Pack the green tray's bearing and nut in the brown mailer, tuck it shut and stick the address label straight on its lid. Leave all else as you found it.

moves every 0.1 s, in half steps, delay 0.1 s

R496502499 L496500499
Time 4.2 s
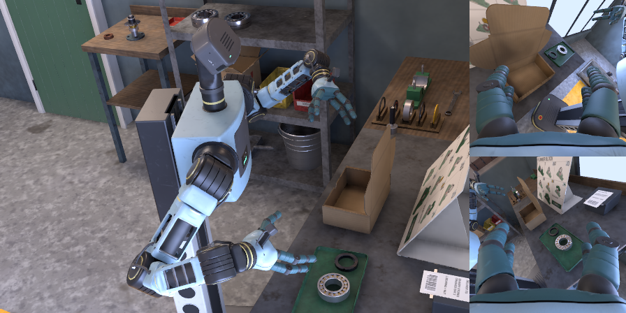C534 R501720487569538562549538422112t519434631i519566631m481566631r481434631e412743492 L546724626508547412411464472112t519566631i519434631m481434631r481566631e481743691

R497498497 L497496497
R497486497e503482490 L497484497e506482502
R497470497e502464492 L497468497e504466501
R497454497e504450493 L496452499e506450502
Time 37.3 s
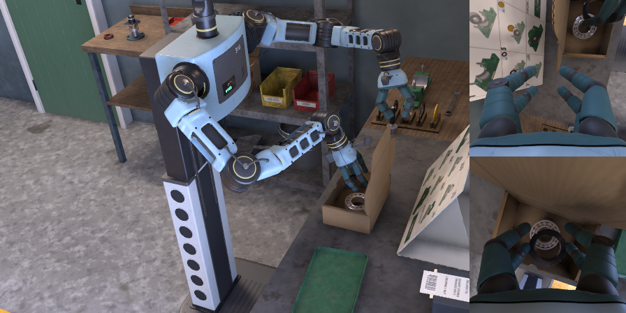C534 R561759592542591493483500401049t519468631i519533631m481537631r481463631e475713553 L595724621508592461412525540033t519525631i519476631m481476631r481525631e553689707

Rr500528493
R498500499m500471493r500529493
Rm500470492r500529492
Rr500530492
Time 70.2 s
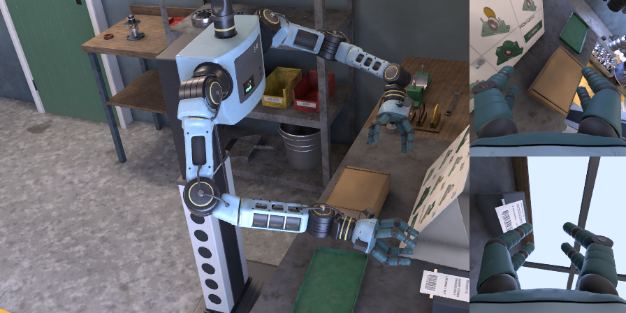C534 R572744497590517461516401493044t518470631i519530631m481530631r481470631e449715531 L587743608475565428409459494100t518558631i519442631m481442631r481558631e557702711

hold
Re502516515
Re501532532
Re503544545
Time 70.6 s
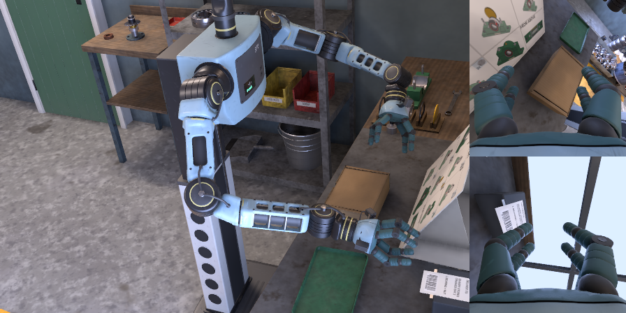C534 R572744497590517461516401493044t518470631i519530631m481530631r481470631e449717533 L587743608475565428409459494100t518558631i519442631m481442631r481558631e557702711

Re506544548
Re507540546
Re510534543
Rt500502500i500498500m500498500r500502500e511530539 Lt500497500i500502500m500502500r500499500
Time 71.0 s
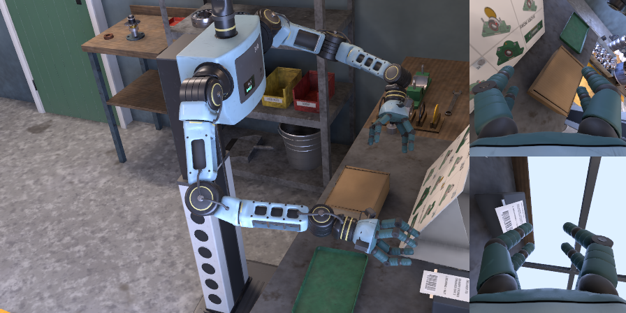C534 R572744498590517461516402493044t518470631i519530631m481530631r481470631e449722539 L587743608475565428409459494100t518558631i519442631m481442631r481558631e557702711

R497506501t500505500i500495500m500496500r500505500 L496500501501502498500t500488500i500512500m500512500r500489500
R497518501m500496500 L496502501501502496500t500488500i500512500m500512500
R500540500t500505500i500495500m500496500r500505500 L492504500504506493500t500488500i500512500m500512500r500489500
R501562498t500505500i500495500m500496500r500505500 L490508497507508490500t500488500i500512500m500512500r500490500
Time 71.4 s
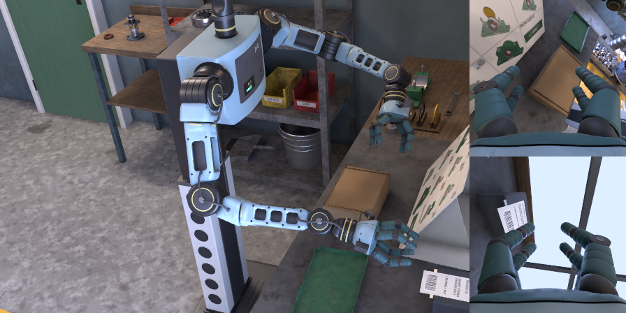C534 R572746497590517461516401493036t518474631i519527631m481527631r481474631e450726544 L587743608475566429408460495079t518547631i519452631m481452631r481550632e557702711

R503578499t500505500i500495500m500496500r500505500 L489510496509510486500t500488500i500512500m500512500r500489500
R503586499t500505500i500495500m500496500r500505500 L489512496511510485500t500488500i500512500m500512500r500489500
R504582499t500505500i500495500m500496500r500505500 L489510496511512485500t500488500i500512500m500512500r500489500
R507574498t500505500i500495500m500496500r500505500 L487512496511512485500t500488500i500512500m500512500r500489500
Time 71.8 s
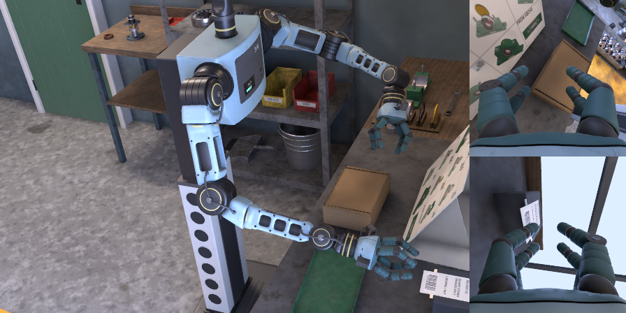C534 R573759497590517461515401493025t518480631i519521631m481523631r481479631e455730550 L586745608477571434405468498052t518533631i519465631m481465631r481538632e558701710

R514556496t500505500i500496500m500496500r500505500 L485512495509512484500t500488500i500512500m500512500r500488500
R523538493t500505500i500496500m500496500r500505500 L485512495509512484500t500488500i500513500m500512500r500487500
R526520489t500505500i500496500m500496500r500505500 L487512496509512484500t500495500i500512500m500512500r500487500
R527510487t500505500i500496500m500496500r500505500 L487510496511512485500t500495500i500506500m500506500r500493500
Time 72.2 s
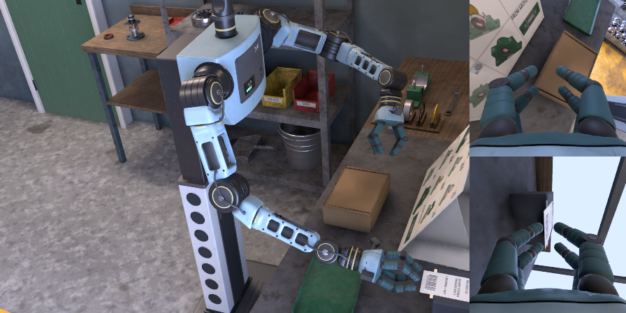C534 R576769496591517461515401493014t518486631i519516631m481518631r481485631e464731554 L584748607479577440403477504023t518518631i519479631m481478631r481524632e559701708

R524504491t500505500i500496500m500496500r500505500 L487512496511512485500i500504500m500505500r500493500
R519500493t500505500i500496500m500496500r500505500 L487510496511512485500t500496499i500505498m500504498r500495498
Rt500505500i500496500m500496500r500505500 L487510496509512486500t500499500i500502500m500502500r500497500
R504498499t500504500i500496500m500502500r500505500 L487512496509512486500r500498500
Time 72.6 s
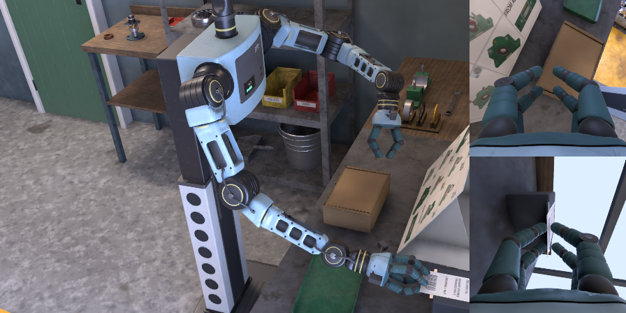C534 R580770494590517461516401493003t518492631i519511631m481514631r481491631e471729553 L582750606482582446402485509013t518514631i519485631m481485631r481516631e560700706

Ri500496500r500505500 L487512496511512485500
R500496500i500498500 L485512495511512485500i500499500
R500496500t500504498i500494497m500493498r500505497 L485512493511512485500
R501492498t500509496i500487494m500485495r500511494 L487512496509512484500
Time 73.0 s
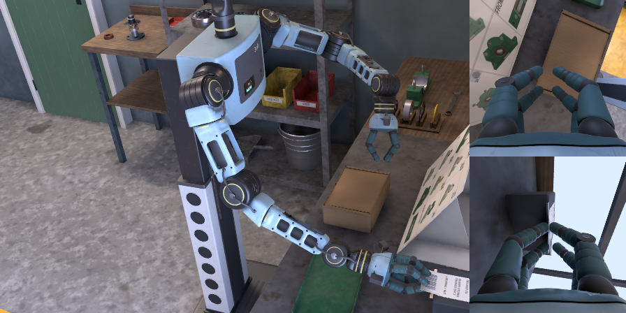C534 R580770494590517461516401493000t518495631i519509631m481516631r481496631e472728553 L580752605486587452402493516013t518515631i519485631m481485631r481515631e561700704

R501480498499500502500t500512493i500481490m500479491r500516490 L489512496509512484500
R498464499501500504500m500484493r500514492 L489510496509510486500
R494448505502500507500m500487494 L489508496507508490500
R486434512505500510500m500487494
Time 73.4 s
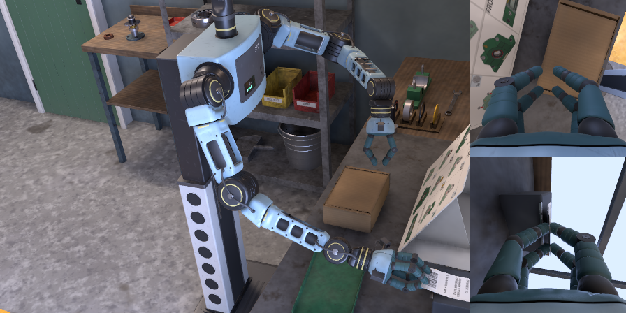C534 R581766493590519461517402493000t518497630i519508630m481509629r481498629e470728552 L578755604491590458403500522014t518515631i519485631m481485631r481515631e561700701

R470430535505500510500t500510495 L494500500503502497500
R454430559504500508500
R442434580503500505500
R434434591501500503500
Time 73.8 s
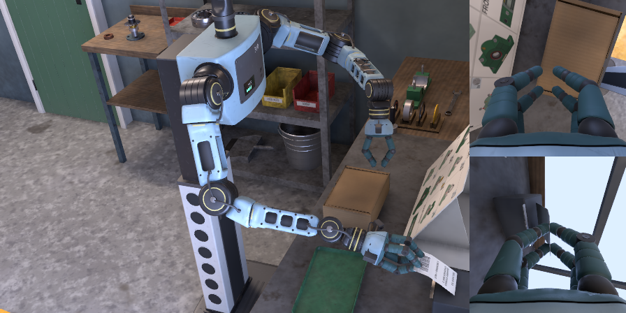C534 R576755499589525461523403490000t518497630i519508630m481509629r481498629e457727545 L577755604492591460403502524014t518515631i519485631m481485631r481515631e562699700

R429436595501500503500
R426436596501502503500
R429442600501502503500
R434448603501502503500
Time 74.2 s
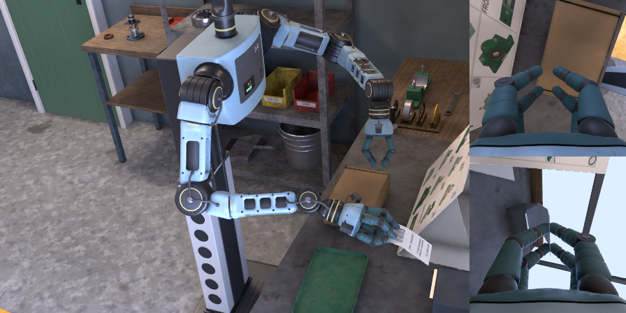C534 R564745515588527461525404489000t518497630i519508630m481509629r481498629e441727547 L578755604492591460403502524014t518515631i519485631m481485631r481515631e562699700

R443460610501502503500
R452474619501502504500
R459484625503502505500
R462488629503502505500
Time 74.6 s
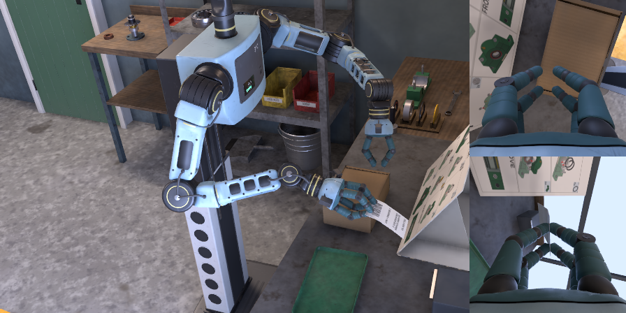C534 R554739534587530460527405487000t518497630i519508630m481509629r481498629e431729556 L577755604492591460403502524014t518515631i519485631m481485631r481515631e562699700

R464490629503502505500
R464490629503504505500
R464490629503504505500
R464490629503504505500e481498595
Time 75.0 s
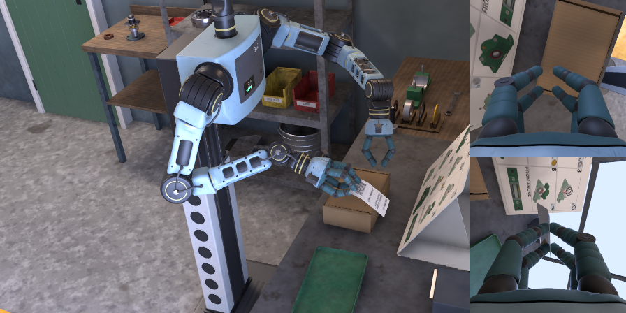C534 R548737556585534459530406485000t518497630i519508630m481509629r481498629e427731572 L578755604492591460403502524014t518515631i519485631m481485631r481515631e562699700

R466492630502502507500
R469496627503502505500
R485512617503502505500
R503532606503502505500
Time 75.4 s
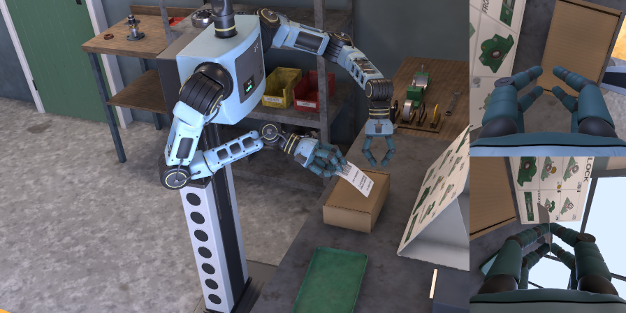C534 R543736578583538458534407483000t518497630i519508630m481509629r481498629e423730588 L578755604492591460403502524014t518515631i519485631m481485631r481515631e562699700

R528554591503502505500
R548572576503500505500
R549572559503500505500
R541558542503500505500
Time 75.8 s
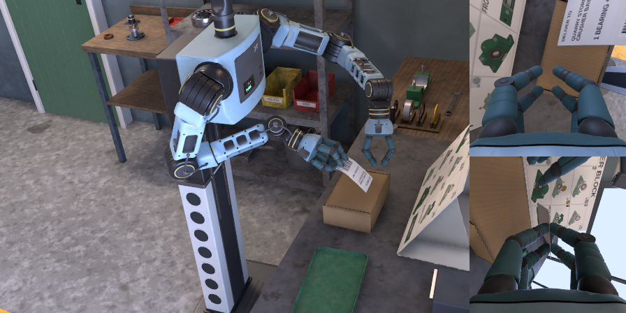C534 R548745593581540457536408482000t518497630i519508630m481509629r481498629e428730599 L578755604492591460403502524014t518515631i519485631m481485631r481515631e562699700

R523536526
R511518512
hold
R498502499
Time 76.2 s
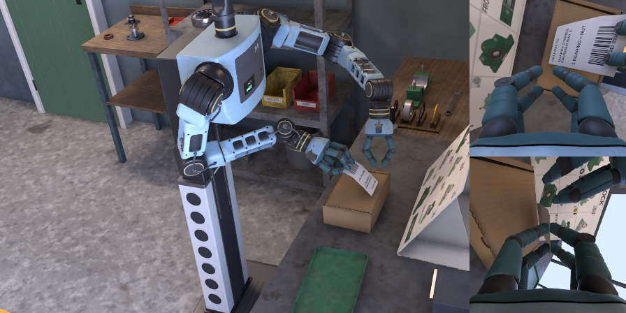C534 R552752598580542457537409481000t518497630i519508630m481509629r481498629e434732602 L578755604492591460403502524014t518515631i519485631m481485631r481515631e562699700

hold
hold
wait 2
R496500499
R495500496 L496500499
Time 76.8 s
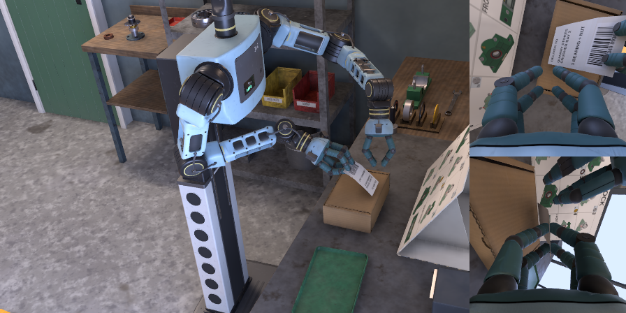C534 R552752598580542458538409481000t518497630i519508630m481509629r481498629e434732602 L578755604492591460403502524014t518515631i519485631m481485631r481515631e562699700

hold
hold
hold
R498504499t500509496m500486493r500514491 L495498496
R497510501 L494498492
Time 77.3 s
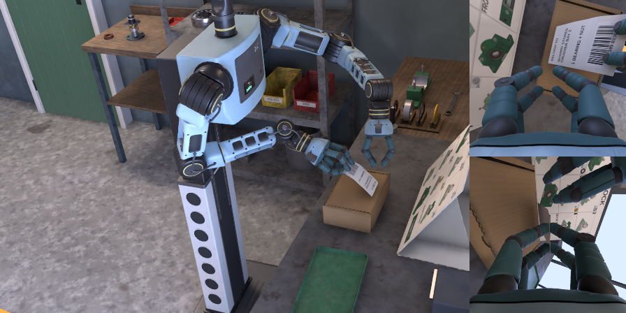C534 R552752597580542458538409481000t518497630i519508630m481509629r481498629e434732602 L577755604492591460403502524014t518515631i519485631m481485631r481515631e562699700

R495518503 L488498484
R492526504502498501500 L482500476499500497500
R491532503503498503500 L478502464
R488532505505500506500 L472506454
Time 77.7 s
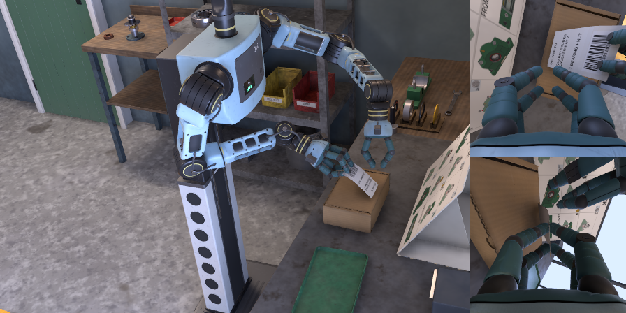C534 R552756598580543458538410480000t518496630i519508630m481509629r481498629e433732601 L576755601493591459403503524014t518515631i519485631m481485631r481515631e562700697

R486530504504500508500 L470512449
R488528505505500510500 L470518447e498508451
R491522503505500510500 L472522449e496508453
R492518504506500508500 L473526452e493510454
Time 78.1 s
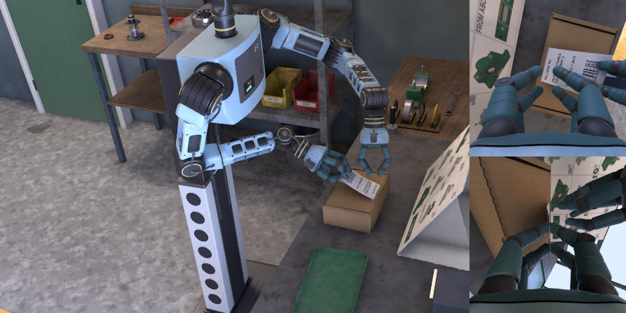C534 R550761599578547459542412478000t518496630i519508630m481509629r481498629e433732602 L571758593493591459403503524014t518515631i519485631m481485631r481515631e561702689

R495512503504500508500 L477530459
R496508501 L482534469
R498504499 L487532481
L492528491
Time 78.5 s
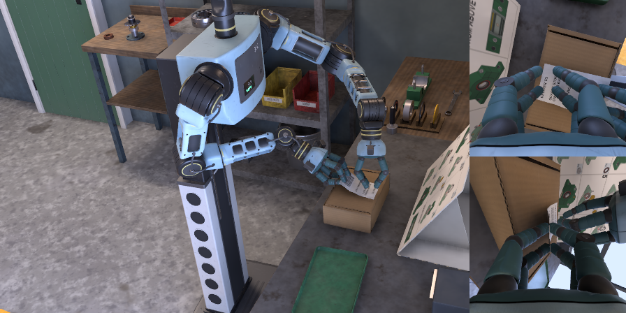C534 R549763599576551460545414476000t518496630i519508630m481509629r481498629e433732602 L568763586493591459403503524014t518515631i519485631m481485631r481515631e559704683

L496520499
L498512499
Lr500501500
hold
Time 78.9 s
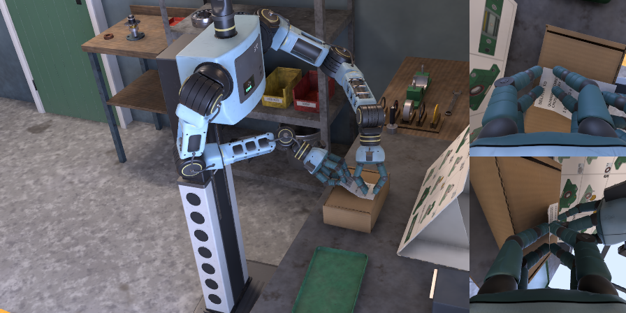C534 R549763599576551460545414476000t518497630i519508630m481509629r481497629e433732602 L567766585493591459403503524014t518515631i519485631m481485631r481514631e559705682

hold
Rt500505498i500491496m500493497r500508496
Rt500499500i500499500m500499500r500500501 Lm500499500
Rt500498500i500502500m500502500r500498500
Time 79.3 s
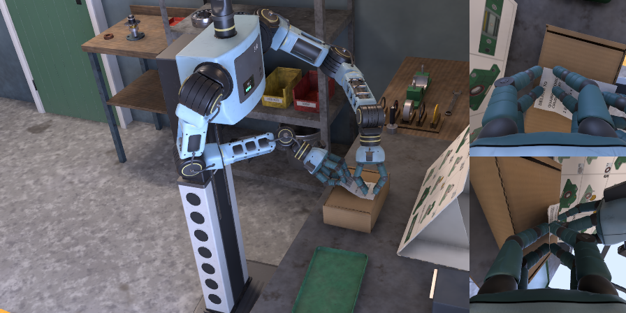C534 R549764599576551460545414476000t518496630i519508630m481509629r481497629e433732602 L567766585493591459403503524014t518515631i519485631m481485631r481515631e559705682

Rt500496500i500504500m500504500r500496500 Lr500501501
Rt500487500i500511500m500512500r500488500
Rt500478500i500515500m500516501r500478501
Rt500478499i500512500m500511501r500477500
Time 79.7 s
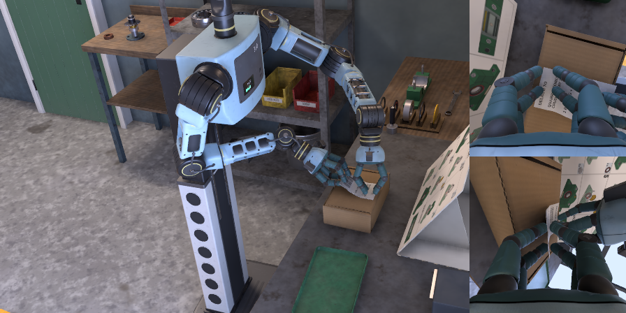C534 R549764599576551460546414476011t518487631i519515631m481516630r481490630e433732602 L567766585493591459403503524014t518515631i519485631m481485631r481515630e559705682

Rt501484499m500505501r500480500
Rt501491499r500487500
Rt500501500i500494499m500496499r500505500 Lr500501502
Rt500510499i500486496m500488497r500517497 L497506501
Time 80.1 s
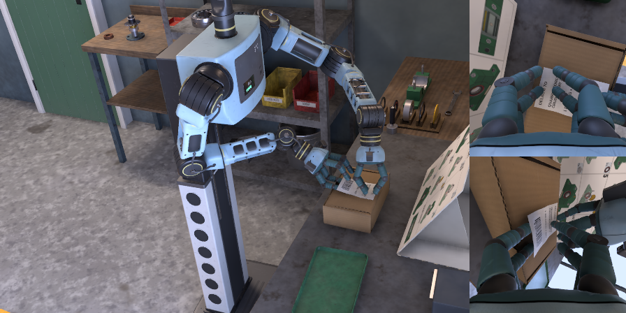C534 R550763599576551460545414476037t519470630i519524631m481524631r481471630e434732602 L567766585493591460403503524014t518515631i519485631m481485631r481515631e559705682

Rt500515498i500480494m500481494r500525494
Rt500513497i500484494 Lm500499501
Rt500508499i500491497m500491497r500512497 Lm500499501r500502501
R495498503t500503501i500498501m500499501r500503500
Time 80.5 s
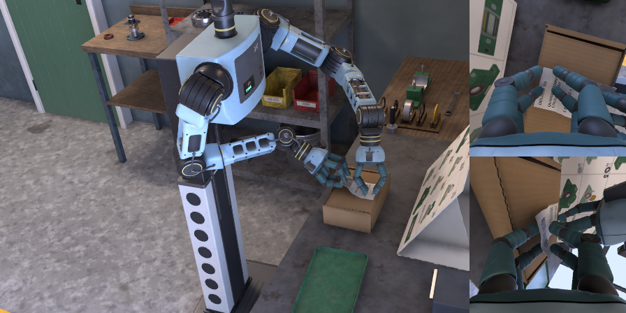C534 R550764599576551460545414476007t518484628i519507626m481509626r481489627e433732602 L567766585493591459403503524014t518515631i519485631m481485631r481514631e559705682

Rt500499502i500503503m500503503r500498502
Ri500504504m500504503r500497502 Lr500502501
Rt500499501i500504503
R497498501i500503502m500503502r500498502 Lr500503501
